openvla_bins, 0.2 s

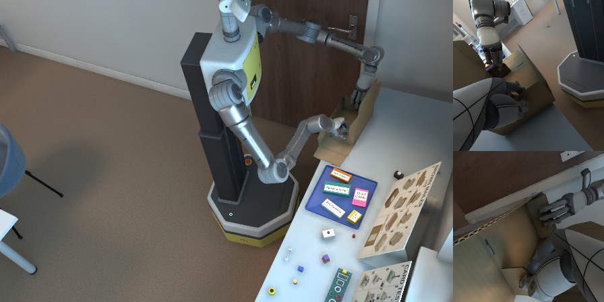R 579 -70 2162, 60 66 46, 48 -75 46, 0, tips 18 44 133, 18 56 135, 7 49 68, -11 47 60. L 692 -284 2298, 18 56 81, 53 -75 40, 14, tips 27 -89 114, 31 -118 129, 6 -122 139, -20 -119 131. Base. Camera 2587, -15 -59 -79

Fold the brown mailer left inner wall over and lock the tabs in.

128 128 128 128 128 128 0 128 128 128 128 128 128 128 128 128 128 128 128 128 128 128 128 128 128 0 128 129 129 128 130 129 128 129 128 128 131 128 128 128 128
